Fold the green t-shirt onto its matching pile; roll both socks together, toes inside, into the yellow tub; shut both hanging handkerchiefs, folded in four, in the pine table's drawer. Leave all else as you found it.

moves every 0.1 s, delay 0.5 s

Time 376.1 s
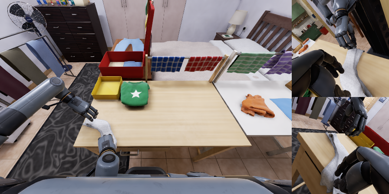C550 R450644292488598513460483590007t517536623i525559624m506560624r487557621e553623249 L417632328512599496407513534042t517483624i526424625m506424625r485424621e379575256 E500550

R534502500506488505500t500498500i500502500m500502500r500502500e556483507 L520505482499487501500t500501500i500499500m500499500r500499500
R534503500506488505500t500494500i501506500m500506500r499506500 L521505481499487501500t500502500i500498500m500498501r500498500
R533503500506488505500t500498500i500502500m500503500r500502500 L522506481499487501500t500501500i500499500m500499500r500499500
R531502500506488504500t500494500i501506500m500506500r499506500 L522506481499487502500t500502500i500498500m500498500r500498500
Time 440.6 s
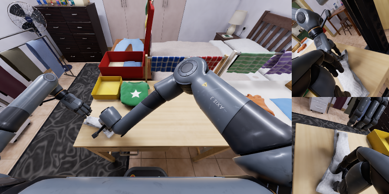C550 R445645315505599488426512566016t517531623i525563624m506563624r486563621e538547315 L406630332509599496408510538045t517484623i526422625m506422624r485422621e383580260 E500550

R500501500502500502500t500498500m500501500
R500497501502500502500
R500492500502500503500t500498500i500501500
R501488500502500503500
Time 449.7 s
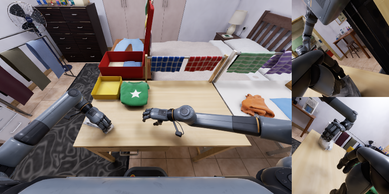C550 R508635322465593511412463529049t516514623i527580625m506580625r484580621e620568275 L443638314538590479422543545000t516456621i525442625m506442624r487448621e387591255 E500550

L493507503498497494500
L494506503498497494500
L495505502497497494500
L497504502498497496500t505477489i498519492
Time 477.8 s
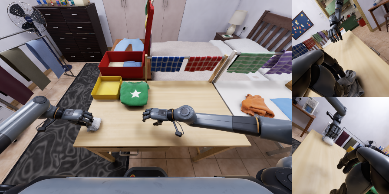C550 R508635322465593511412463529049t516514623i527580625m506580625r484580621e620568275 L413641322533594499406533487018t517471624i525437624m506437624r486437621e379579239 E500550

L499502500499500511500t500505500m500495500
L499501500500500506500
L500499499500500502500m500499500r500499500
L500494499t500504500i500496500m500497500r500497500
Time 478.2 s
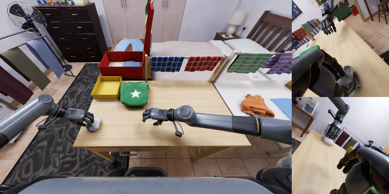C550 R508635322465593511412463529049t516514623i527580625m506580625r484580621e620568275 L412642322516599497402515487025t517474624i525433625m506433624r486433621e377573239 E500550

L500488500t500502500i500498500m500498500r500498500
L501485500t500505500i501494500m500494500r500495500e497487500
L502484500t500502500i500498500m500498500r500498500e497487500
L503489500499501500500t500507500i501493500m500494500r499494500e499495501
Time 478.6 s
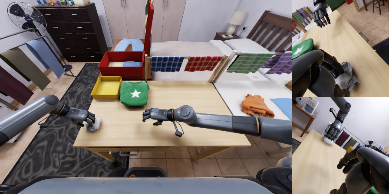C550 R508635322465593511412463529049t516514623i527580625m506580625r484580621e620568275 L411643322501600495401500486037t517480624i526427625m506426624r485426621e376570241 E500550

L504494500499502500500t500502500i500498500m500499500r500498500
L506496501500502500500t500507500i501494500m500494500r499494500
L508496501500503500500t500502500i500499500m500498500r500498500
L509496501t500507500i501494500m500493500r499493500
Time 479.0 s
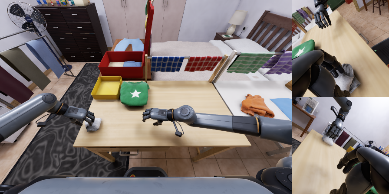C550 R509635322465593511412463529049t516514623i527580625m506580625r484580621e620568276 L411639322501600495401500486043t517483624i526423625m506423625r485423621e375566240 E500550

L510497501500502500500t500502500i500498500m500498500r500498500
L510498501500502500500t500507500i501493500m500493500r499493500
L510498501500503500500t500503500i500497500m500497500r500498500
L509499500t500507500i501493500m500493500r499493500
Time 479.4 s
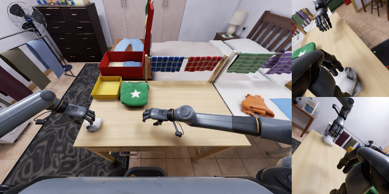C550 R509635322465593511412463529049t516514623i527580625m506580625r484580621e620568275 L413635322500600495401500488053t516488624i527418625m506419625r484418621e375565241 E500550

L508499501500502499500t500503500i500497500m500497500r500497500
L506499501500502499500t501508500i501493500m500493500r499492500
L504499500500502500500t501509500i501491500m500491500r499491500
Li501493500
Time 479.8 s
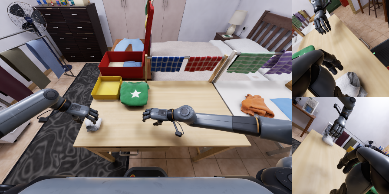C550 R508635322465593511412463529049t516514623i527580625m506580625r484580621e620568276 L417634322500600495400499492064t516494624i527413625m506413625r484413621e375565243 E500550

hold
Lt500501500
hold
L499501500t500502500i500498500m500497500r500498500
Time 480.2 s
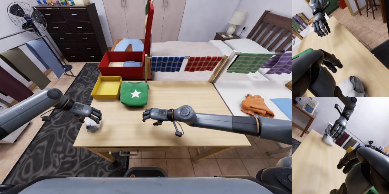C550 R508635322465593511412463529049t516514623i527580625m506580625r484580621e620568275 L421633322500600494400500496078t516500624i528406625m506406625r483406621e375567244 E500550

L498504500
L496508500t500503499i500497499m500497500r500497500
L495511500500499500500t500503499i500498499m500497500r500497500
L496514499i500498499m500498500
L498515499
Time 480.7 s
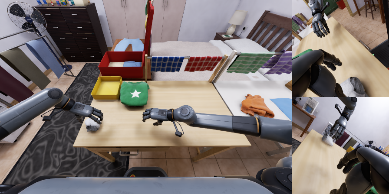C550 R508635322465593511412463529049t516514623i527580625m506580625r484580621e620568275 L421633322500600495400500497093t517508623i529399625m506399625r483399621e375567244 E500550

L499514500
L500515500
L500516500
L500515500
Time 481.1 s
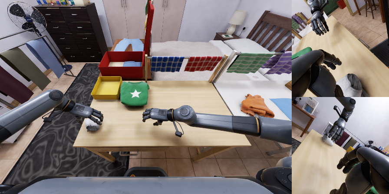C550 R508635322465593511412463529049t516514623i527580625m506580625r484580621e620568275 L420637322500600494400500496096t517511622i529396624m506394625r482395621e376568244 E500550

L500513500
L500510500
L500506500
hold
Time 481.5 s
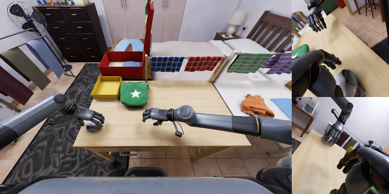C550 R508635322465593511412463529049t516514623i527580625m506580625r484580621e620568275 L419644322500600494400500496096t517512622i529395623m506394625r482394621e377572245 E500550

hold
hold
Lt500498501i500502501m500503500r500503500
hold
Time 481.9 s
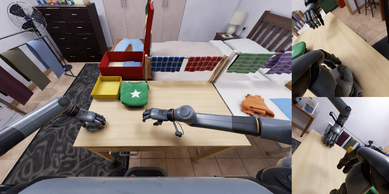C550 R508635322465593511412463529049t516514623i527580625m506580625r484580621e620568275 L419649322500600494400500496096t517512622i529395623m506394625r482394621e378575245 E500550

Lt500497501i500505501m500505500r500504500
Lt500492502i499509501r501507500
Lt500481504i499514502m500507501r501507500
Lt500473503i499517501m500510501r501506500
Lt500477502i499514501m500511501r500504500
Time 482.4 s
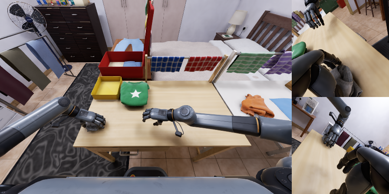C550 R508635322465593511412463529049t516514623i527580625m506580625r484580621e620568276 L419649322501600495400500496096t517511622i529396624m506395624r482396622e378575245 E500550

L499502500t501482500i499510499m500509500r500504500
Lt501491499i500504499m500505500r500505500
Lt500499498i500499499r500505500
Lt500502499i501496500m500501500
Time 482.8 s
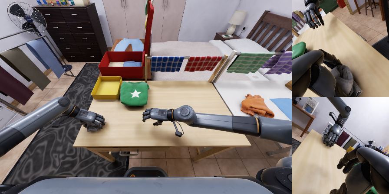C550 R508635322465593511412463529049t516514623i527580625m506580625r484580621e620568276 L419649322501600495400500496078t517498626i528408626m506398624r483404621e378575245 E500550

Lt500508499i501492500m500498500r500499500
Lt500514499i501489500m500496500r500495500
Lt500515498i501489499m500495500r499494500
Lt500511498m500495500
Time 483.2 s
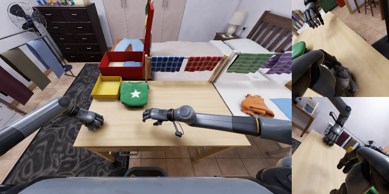C550 R508635322465593511412463529049t516514623i527580625m506580625r484580621e620568276 L419649323499600495400499496053t517484626i526421625m506409625r483409621e378575245 E500550

Lt500505499m500494501
hold
Lt500497500i500502500m500501500r500504500
Lt500491501i500505501m500504500r501508500
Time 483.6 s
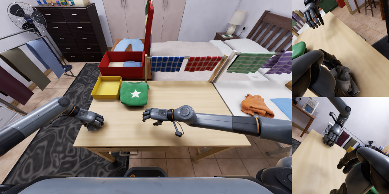C550 R508635322465593511412463529049t516514623i527580625m506580625r484580621e620568276 L419649322500600495400500496068t517494625i527410625m506409624r483408622e378575245 E500550

Lt500483501i499509501m500506500
Lt501472499i499516501m500510500r500505500
R499500500 Lt502471496i499516499m500512499r500503500
Lt501479496i499512498m500511499r501506500
Li499511498m500514500r501511500
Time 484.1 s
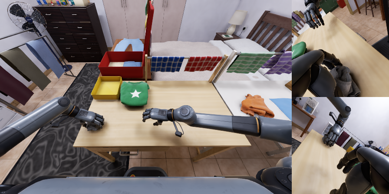C550 R508635322465593511412463529049t516514623i527580625m506580625r484580621e620568276 L419649322501600495400500496078t517501624i528406625m506407624r483406621e378575245 E500550

Lt500499499m500510500r501511500
Lt499507501i500500501m500504500r500505500
L500501500500499500500t499518503i501489501m500492501r499494500
Lt499524503i502483501m500487502r499489499
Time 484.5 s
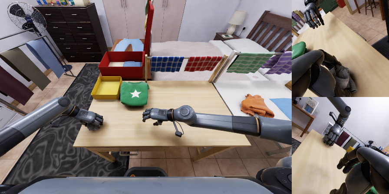C550 R508635322465593511412463529049t516514623i527580625m506580625r484580621e620568276 L419649322500600495400500496040t518476623i526422625m506416624r484414621e378575245 E500550

Lt499519501i501484500m500486501
Lt499514500m500488501
Lt500506500i500498500m500489501r500498500
Lt500501500
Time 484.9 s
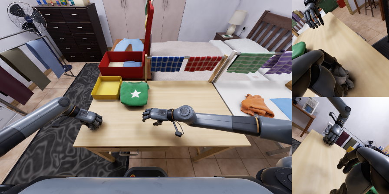C550 R508635322465593511412463529049t516514623i527580625m506580625r484580621e620568276 L419649322500600495400500496023t518469621i526431624m506428623r485425622e378575245 E500550

Lt500496500i500503500m500498501r500502500
Lt501489500i500505500m500503500r501506500
Lt501477498i499512500m500508500
Lt502468494i499517498m500512499r500505500
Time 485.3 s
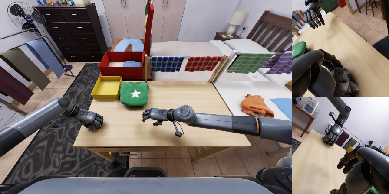C550 R508635322465593511412463529049t516514623i527580625m506580625r484580621e620568276 L419649322500600495400500495061t516492624i527413625m506416624r484414621e378575245 E500550

Lt501477495i499514498m500513499r501507500
Lt501491498i499509498m500512499r501511500
L499501500t500502501i500504500m500508500r501512500
Lt500505502i500501500m500504500r501507500
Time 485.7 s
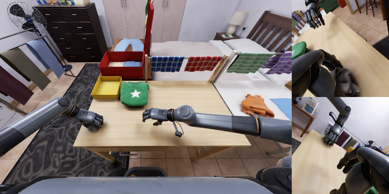C550 R508635322465593511412463529049t516514623i527580625m506580625r484580621e620568276 L419649322501600495400500495059t517490624i527416625m506413624r484416621e378575245 E500550

Lt499510502i500495501m500498501r500498500
Lt499516502i501490501m500493501r499491500
Lt499516502i501490501m500491501r499491500
Lm500491502
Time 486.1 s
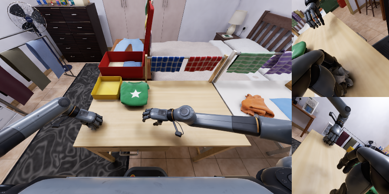C550 R508635322465593511412463529049t516514623i527580625m506580625r484580621e620568276 L419650322501600495400500495018t518463620i525432623m506426623r485425621e378575245 E500550

Lm500492502
Lr500499500
Lt500502500m500493501
Lt500496500i500501500m500499501r500504500
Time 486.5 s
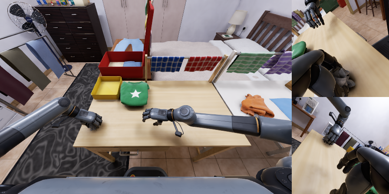C550 R508635322465593511412463529049t516514623i527580625m506580625r484580621e620568276 L419650322500600495400500495029t517474622i526428624m506429623r485427621e378575245 E500550

Lt500489499i500504500m500502500r501506500
Lt501481497i499509499m500505500
Lt502478495i499512498m500507499r500503500
Lt502478494i499513498m500510499r500504500
Lt501489497i499507499r500505500
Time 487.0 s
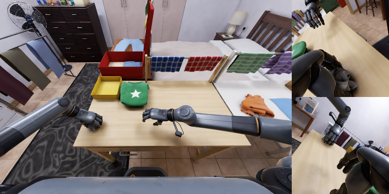C550 R508635322465593511412463529049t516514623i527580625m506580625r484580621e620568276 L419649322500600495400500495046t517485624i526422624m506422624r485421621e378575245 E500550

Lt500496500i500504500m500506500r501506500
Lt500502501i500502500r500505500
Lt500504502i500501500m500503500r500505500
Lt499504502r500504500
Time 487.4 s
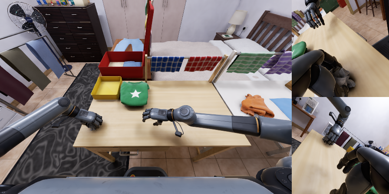C550 R508635322465593511412463529049t516514623i527580625m506580625r484580621e620568276 L419649322501600495400500495023t518468621i526431623m506426624r485427621e378575245 E500550

L499498500t499504502i500499501m500501501
L499495500t499503501r500502500
L500490500r500502500e497491501
L500486500t500501500m500501500r500502500
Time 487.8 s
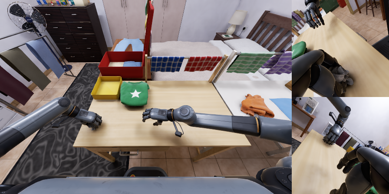C550 R508635322465593511412463529049t516514623i527580625m506580625r484580621e620568276 L419649322500600495400500495011t518461620i525435623m506432623r486433621e378575245 E500550

L500484500t500501500
L501484500
L500484500t500501500
L500484500
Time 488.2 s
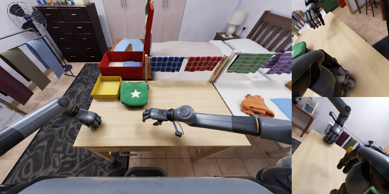C550 R508635322465593511412463529049t516514623i527580625m506580625r484580621e620568276 L419649322500600495400500495017t517467623i525434624m506433624r486437621e378575245 E500550

L500486500
L500488500
L500492500
Li500499500
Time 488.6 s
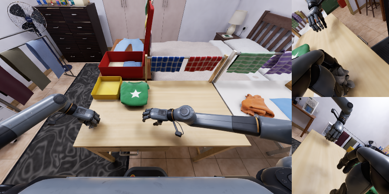C550 R508635322465593511412463529049t516514623i527580625m506580625r484580621e620568276 L419642322500600495400500495019t517469623i525434624m506434624r486438621e376570244 E500550

hold
Lt500501500
hold
hold
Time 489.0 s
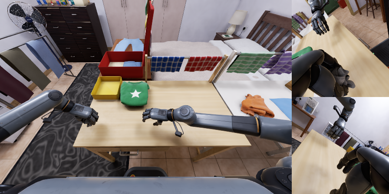C550 R508635322465593511412463529049t516514623i527580625m506580625r484580621e620568276 L419636322500600495400500495020t517470623i525434624m506434624r486438621e375567244 E500550

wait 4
L500497504500495500500
L500495509500489499500
L501492515500487499500
L502490521501487499500
L502488528501487499500
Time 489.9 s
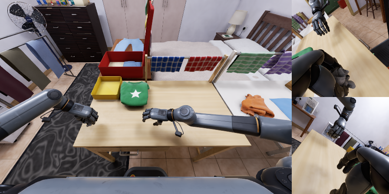C550 R508635322465593511412463529049t516514623i527580625m506580625r484580621e620568276 L419635322500600495400500495021t517471623i525433625m506434624r486438621e375567244 E500550

L503488532500487499500
L503488535500487499500
L503489535501487500500
L503491535501486500500
